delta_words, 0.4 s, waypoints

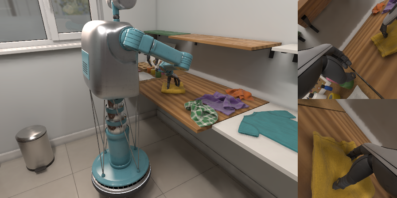R 175 525 1384, 0 100 1, 76 0 65, 87, tips 17 -1 126, 21 101 126, 4 101 125. L 30 395 1600, 17 98 3, -97 17 -17, 23, tips 15 -28 124, 21 -67 126, 4 -66 125. Base. Camera 1328, -1 41 91, 100 2 0

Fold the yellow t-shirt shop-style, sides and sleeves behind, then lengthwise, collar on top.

R left 9 down 4 near 7 ccw 9 open 2t499498499i500500500m500499500 L right 1 close 1t500500500i500500500m500500500 B500500500
